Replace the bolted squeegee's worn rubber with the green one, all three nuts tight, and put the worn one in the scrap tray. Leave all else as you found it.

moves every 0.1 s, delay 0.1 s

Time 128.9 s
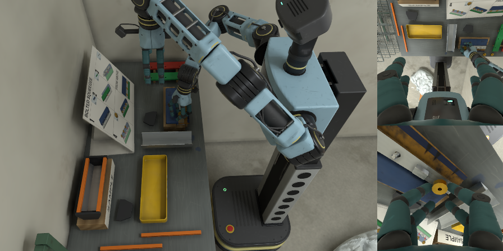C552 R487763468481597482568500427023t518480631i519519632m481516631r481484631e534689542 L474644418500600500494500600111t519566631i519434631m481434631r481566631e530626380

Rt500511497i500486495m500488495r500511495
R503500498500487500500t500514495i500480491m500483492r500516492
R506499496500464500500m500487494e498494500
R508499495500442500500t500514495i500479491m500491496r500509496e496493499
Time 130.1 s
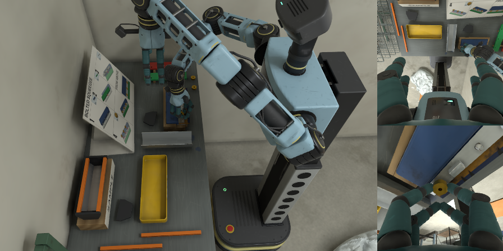C552 R494763468521597486555500583019t518483630i519518631m481506627r481494627e525687536 L474644418500600500494500600111t519566631i519434631m481434631r481566631e530626380

R503499508500424500500
R501499508500423499500
R499499508500423499500
R497499507501423500500
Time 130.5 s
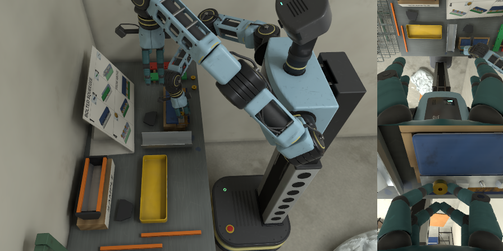C552 R494763472525597507472500596019t518483630i519518631m481506627r481494627e520687530 L474644418500600500494500600111t519566631i519434631m481434631r481566631e530626380

R495499507501424500500e489492488
R494499505500424500500
R493499504500424500500
R492499502500424500500t500512496i499479491
